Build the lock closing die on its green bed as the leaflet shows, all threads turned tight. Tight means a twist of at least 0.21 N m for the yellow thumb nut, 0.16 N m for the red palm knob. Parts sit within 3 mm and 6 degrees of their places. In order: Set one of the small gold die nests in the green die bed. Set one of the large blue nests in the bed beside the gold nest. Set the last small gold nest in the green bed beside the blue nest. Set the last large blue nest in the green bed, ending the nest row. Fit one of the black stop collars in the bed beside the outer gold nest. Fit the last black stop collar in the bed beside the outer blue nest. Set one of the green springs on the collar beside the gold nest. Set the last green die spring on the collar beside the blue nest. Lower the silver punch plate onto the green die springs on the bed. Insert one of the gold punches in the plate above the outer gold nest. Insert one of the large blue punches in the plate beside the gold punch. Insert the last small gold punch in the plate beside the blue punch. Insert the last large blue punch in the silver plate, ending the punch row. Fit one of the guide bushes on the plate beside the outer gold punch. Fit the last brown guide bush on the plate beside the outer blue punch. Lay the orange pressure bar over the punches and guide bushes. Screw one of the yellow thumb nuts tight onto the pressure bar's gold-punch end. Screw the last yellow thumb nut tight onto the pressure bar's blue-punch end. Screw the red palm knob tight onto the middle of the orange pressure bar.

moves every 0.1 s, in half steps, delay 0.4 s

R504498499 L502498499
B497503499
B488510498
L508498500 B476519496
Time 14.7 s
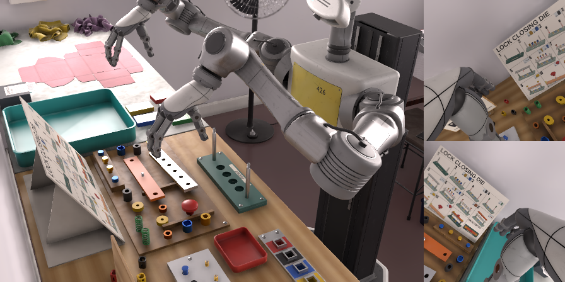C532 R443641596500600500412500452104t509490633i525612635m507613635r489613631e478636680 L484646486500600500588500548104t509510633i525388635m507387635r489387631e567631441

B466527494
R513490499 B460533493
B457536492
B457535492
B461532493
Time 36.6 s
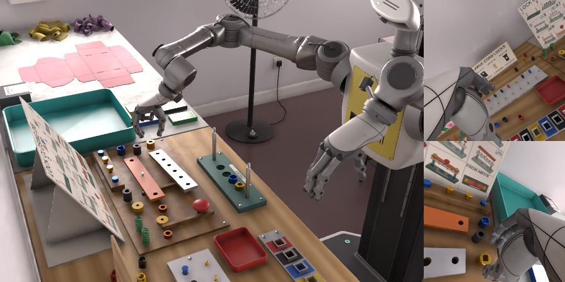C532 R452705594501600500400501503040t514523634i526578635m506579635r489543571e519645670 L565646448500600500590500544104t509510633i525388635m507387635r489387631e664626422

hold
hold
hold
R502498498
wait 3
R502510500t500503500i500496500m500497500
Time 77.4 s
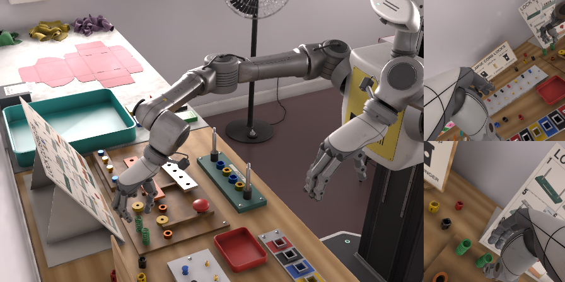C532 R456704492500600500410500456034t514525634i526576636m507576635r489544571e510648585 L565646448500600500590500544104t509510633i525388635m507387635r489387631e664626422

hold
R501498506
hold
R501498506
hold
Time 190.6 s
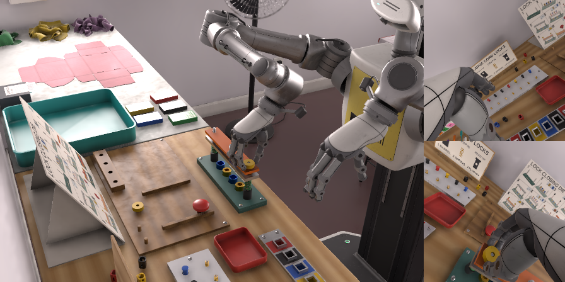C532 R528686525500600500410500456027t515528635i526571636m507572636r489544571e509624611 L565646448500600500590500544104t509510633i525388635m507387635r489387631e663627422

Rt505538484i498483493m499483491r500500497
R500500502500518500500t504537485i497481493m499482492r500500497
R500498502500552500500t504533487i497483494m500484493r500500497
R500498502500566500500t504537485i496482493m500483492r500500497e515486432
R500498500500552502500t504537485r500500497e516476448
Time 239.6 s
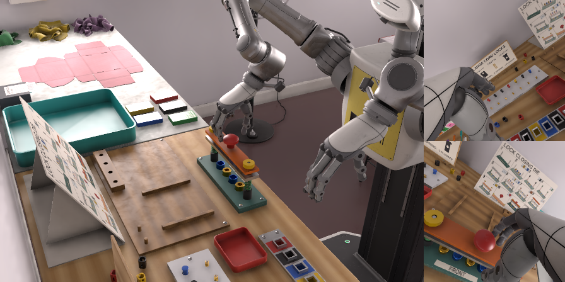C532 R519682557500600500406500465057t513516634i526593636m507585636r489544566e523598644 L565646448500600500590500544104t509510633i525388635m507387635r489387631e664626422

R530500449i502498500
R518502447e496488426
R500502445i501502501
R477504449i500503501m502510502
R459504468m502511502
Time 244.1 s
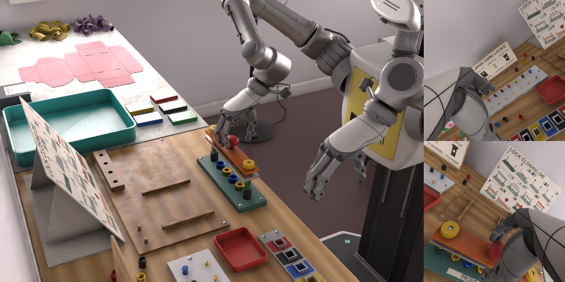C532 R521683547500600500407501464055t513517634i526584636m510593637r489543571e521597633 L565646448500600500590500544104t509510633i525388635m507387635r489387631e663626422

R490500457i500499500m500498500
R519498453m500499500
R517498446t501507500
R528498461t502511500i500501500e498488445
R560498493t502514500i500501500e509478465
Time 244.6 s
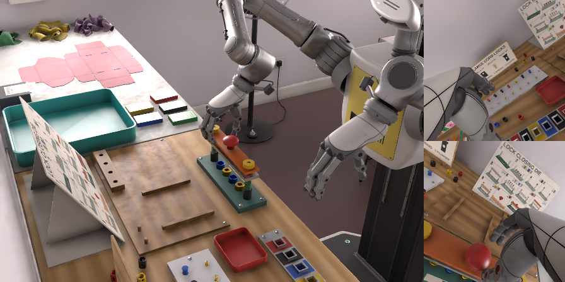C532 R511683551501600501406501465054t513514634i525582635m507586635r489543571e522600641 L565646448500600500590500544104t509510633i525388635m507387635r489387631e664626422

R558498527t501507499
R511498549t500500499
R480498563t500497500
R479500575m497492499
R482500560m498489498
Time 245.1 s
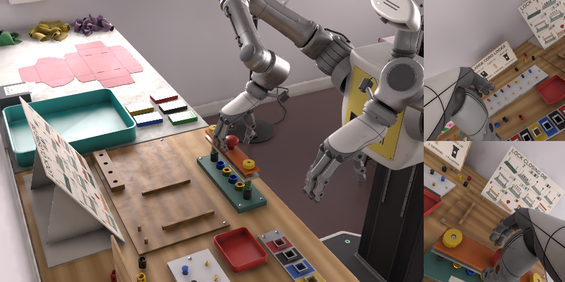C532 R521683543500600500406501465049t513519634i526584635m507585635r489543571e521596628 L565646448500600500590499544104t509510633i525388635m507387635r489387631e664626422

R470500521i496489500
R475500481i498490499m500499500
R498500457i499497500m500502501e492492447
R512500460i500501500
R512498482
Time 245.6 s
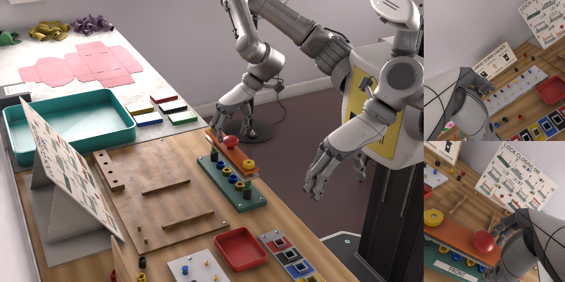C532 R517683556501600500406500465053t513517634i526589636m507583635r489543571e523599644 L565645449500600500590500544104t509510633i525388635m507387635r489387631e664626422

Ri501501500
hold
hold
hold
hold
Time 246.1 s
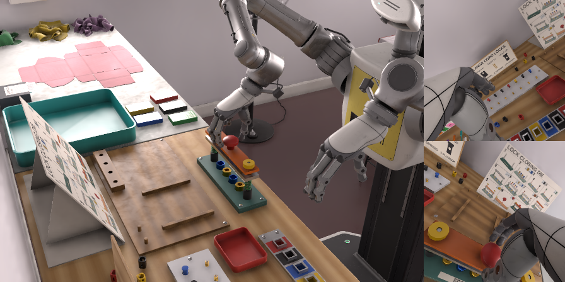C532 R516683548501600501406501465051t513517634i525584635m507584636r489543571e522598636 L565646448500600500590500544104t509510633i525388635m507387635r489387631e664626422

R500500500
hold
hold
hold
R511498537
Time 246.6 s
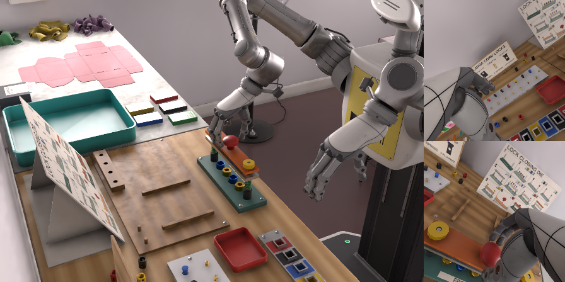C532 R516683549501600500406501465051t513517634i526584635m507584636r489543571e522598636 L565646448500600500590500544104t509510633i525388635m507387635r489387631e664626422

R513498562
R476498530
R444498483
R467498459i499498500
R511500453
R524498448e494488436
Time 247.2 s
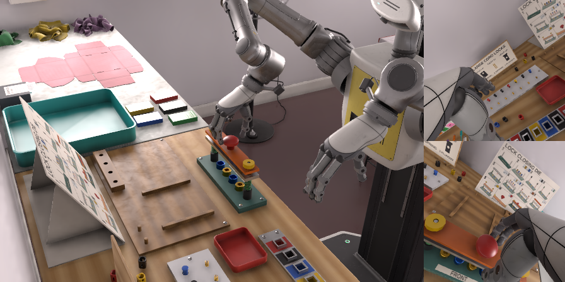C532 R517683554500600500406500465054t513517634i527590636m507585636r489543571e523598642 L565646448500600500590500544104t509510633i525388635m507387635r489387631e664626422

R521496443t501509500
R544496470t502513500
R568498507t502514500
R537498538t501504500
R491498557t500499500
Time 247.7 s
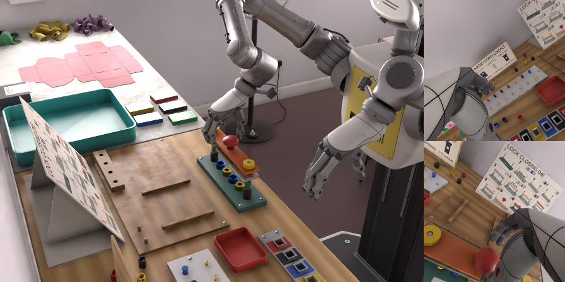C532 R513684547501600500407501464061t511507634i525584635m507585636r489543571e520599634 L565645449500600500590500544104t509510633i525388635m507387635r489387631e663626422

R476500571t499497500m498496499e510508573
R484500570m497491498
R478498539m499492498
R470498498t500499500i498489500m500498500
R484500464m501501501
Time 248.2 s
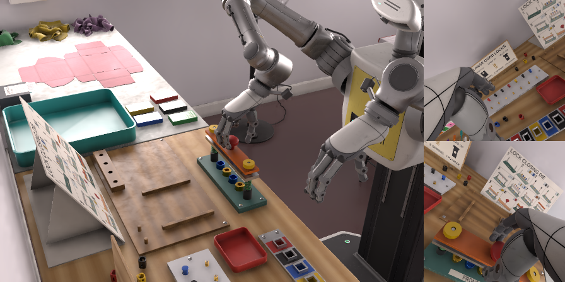C532 R521683547500600500407500464052t514520634i525584636m509592637r489543571e521597634 L565646447500600500590500544104t509510633i525388635m507387635r489387631e664626422

R509502453i500499500
R514500470i500502500m500501500
hold
hold
R501498504
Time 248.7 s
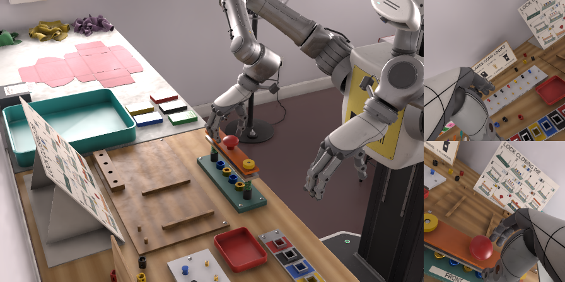C532 R515683553501600500406501465050t513517634i525583636m507584635r489543571e522599641 L565646449500600500590500544104t509510633i525388635m507387635r489387631e664626422

R503498507
R510498534
R511498557
R476498530e506506532
R444498483i500495500
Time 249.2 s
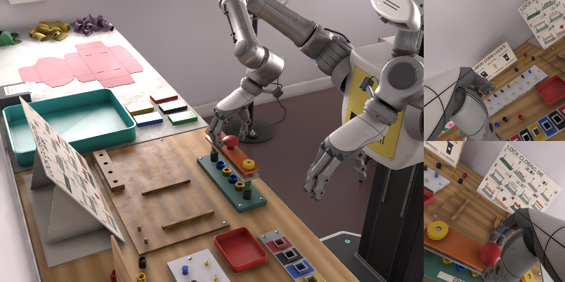C532 R516683549500600500406500465051t513517634i525585636m507584635r489543571e521598636 L565646448500600500590500544104t509510633i525388635m507387635r489387631e664626422

R468498457
R511500453
R522498447
R521496443t502509500
R544496470t502514500
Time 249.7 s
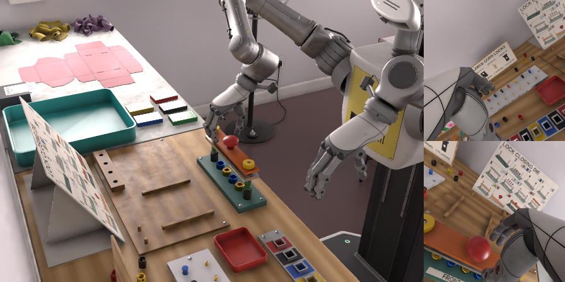C532 R512683553501600500406500465051t513517634i525585636m507584635r489543571e522599642 L565645449500600500590500544104t509510633i525388635m507387635r489387631e664626422

R568498507t502514499e510478478
R537498538t501504500
R491498557t500499500
R476500571t499497500
R484500570m498491499
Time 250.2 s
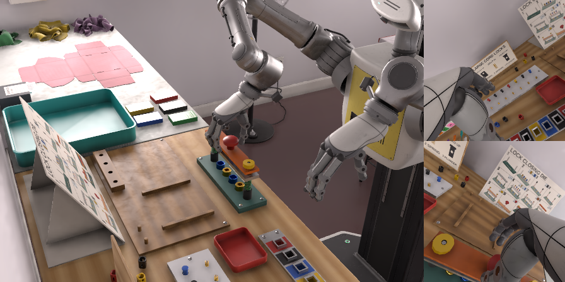C532 R517683542501600500406501465053t513515634i526584636m507584635r489543571e520598629 L565646448500600500590500544104t509510633i525388635m507387635r489387631e664626422

R478500539t500498500m499492498
R470498498i497490499m500498500
R486500465i498495499m500501500
R509500453i500499500e491490441
R514500470i501501500
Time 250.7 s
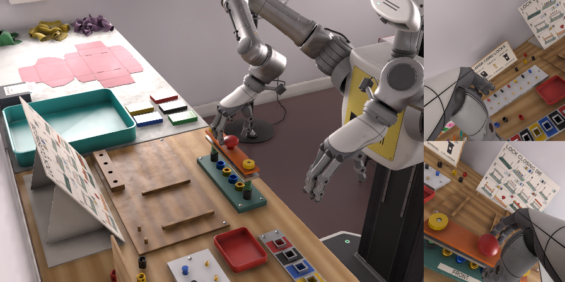C532 R518683555500600500407500464055t513518634i528593636m507585635r489543571e523598642 L565646448500600500590500544104t509510633i525388635m507387635r489387631e664626422

R507498493
Ri500501500
hold
hold
hold
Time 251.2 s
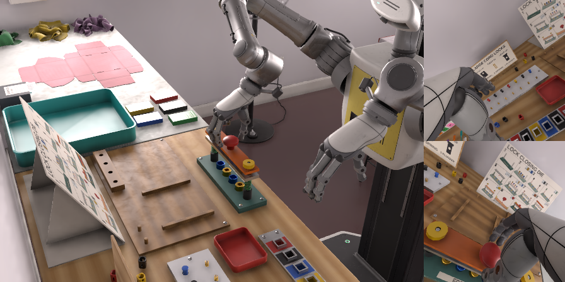C532 R516683548501600501406501465051t513517634i526584635m507584635r489543571e521598636 L565646448500600500590500544104t509510633i525388635m507387635r489387631e664626422

R512498535
R513498562
R475498532
R444498485i499494500
R468498457i500498500
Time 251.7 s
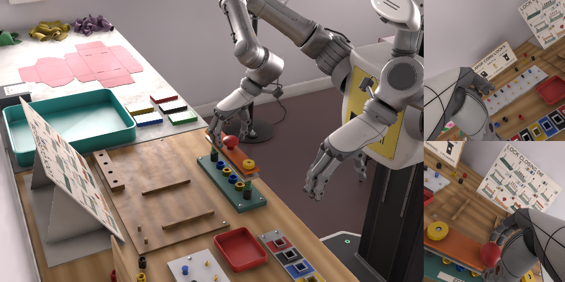C532 R516683548501600500406501465051t513517634i526585635m507584635r489543571e521598636 L565646448500600500590500544104t509510633i525388635m507387635r489387631e664626422

R511500451e493490444
R522498447
R521494445t502509500
R544496470t502514500
R568498507t502515500
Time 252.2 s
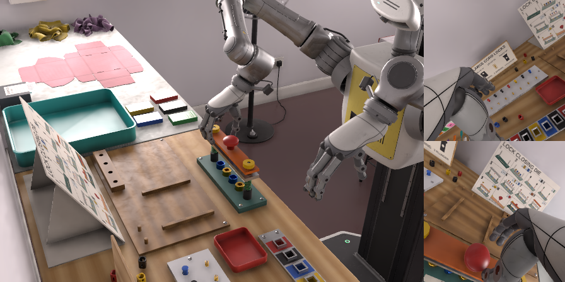C532 R510683552501600500406501465052t513517634i525584636m507585635r489543571e521600640 L565645449500600500590500544104t509510633i525388635m507387635r489387631e664626422

R537498538t501505500
R491498555t500499500e508504554
R478500571t499496500e510508573
R484498570m498491499
R478500539m499492499
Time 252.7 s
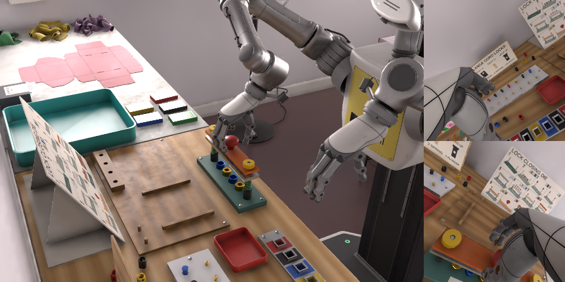C532 R519683542500600500406501465051t513517634i526584636m507585635r489543571e521597628 L565646448500600500590500544104t509510633i525388635m507387635r489387631e664626422

R470498498i497490499m500498500
R484500464i499494499m500501500
R509500453i500499500
R514500470i500501500
R507498493
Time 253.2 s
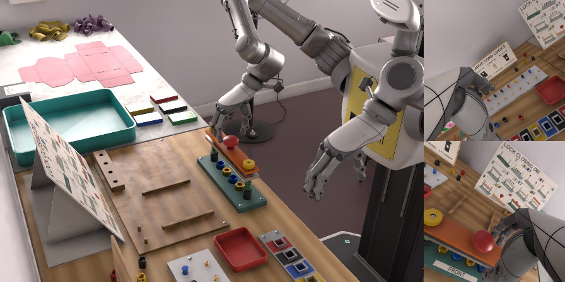C532 R517683556501600500406500465052t513517634i526588636m507583635r489543571e523598644 L565645449500600500590500544104t509510633i525388635m507387635r489387631e664626422

Ri500501500
hold
hold
hold
Rt501504500i500497500m500497500
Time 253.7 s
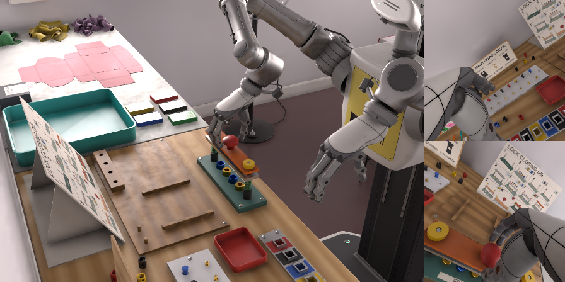C532 R516683548501600500406501465051t513517634i525584635m507584635r489543571e521598636 L565646448500600500590500544104t509510633i525388635m507387635r489387631e664626422

Rt501505500i500495500m500495500
Rt501505500
Rt501504500i500496500m500495500
Rt500499500i500496500m500495500
Ri500496500m500495500
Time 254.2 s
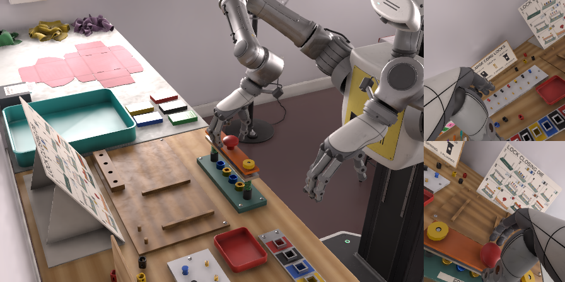C532 R516683548501600500406501465051t513517634i525584635m507584635r489543571e521598636 L565646448500600500590500544104t509510633i525388635m507387635r489387631e664626422

Ri500496500m500501500
Rt501508499i500499500m500498499
Rt502521496i499494499m500492497r500500497
Rt503531492i498487497m500486495
R500498502500520500500t503531491i498485496m499485495r500500497
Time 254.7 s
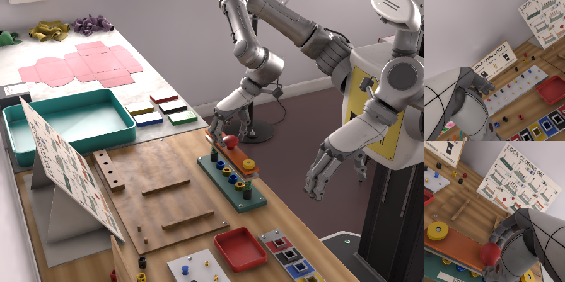C532 R516683548500600500406500465042t513519634i525577635m507577636r489543571e521598636 L565646448500600500590500544104t509510633i525388635m507387635r489387631e664626422

R500498502500556500500t503531491i498483496m499483495r500500497e503480433
R500498500500582500500t503531491m499484495r500500497
R502498500502590502500t503531491i498484496r500500497
R502498502502592500500t503532490i498486496r500501497
R501498504500492500500t503532490i497488496m499483494r500501497e498502508
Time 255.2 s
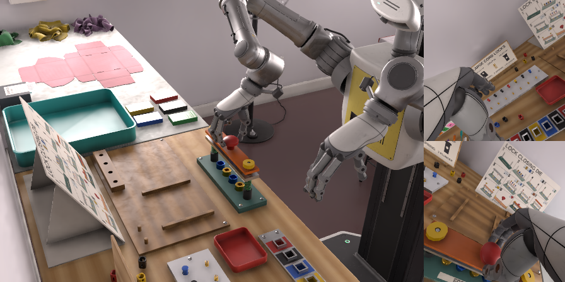C532 R516683549501600500405501470038t514523634i526576635m507577635r489543568e521598634 L565646448500600500590500544104t509510633i525388635m507387635r489387631e664626422

Rt502531491i497490497m498481493r500501497
Rt502531491
Rt503531491i498489497m500483495r500501498
Rt503531491
R502498513500500500500t503531491r500502499
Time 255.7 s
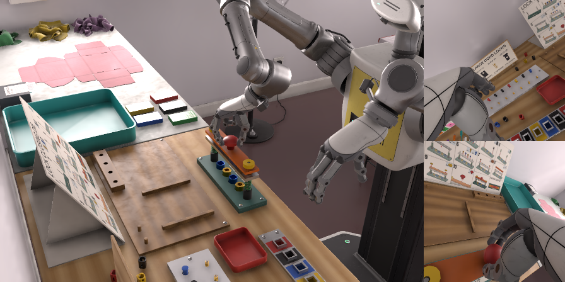C532 R516684547501600500405501531035t514524634i526571635m507578635r489544564e521595619 L565646447500600500590500544104t509510633i525388635m507387635r489387631e663626422

R501498515500510500500t503531491m499483494
R501498516500524498500t503530491m499482494
R501498516500532498500t503530491
R501498518502532498500t503531491
R502498519502522498500t503531491
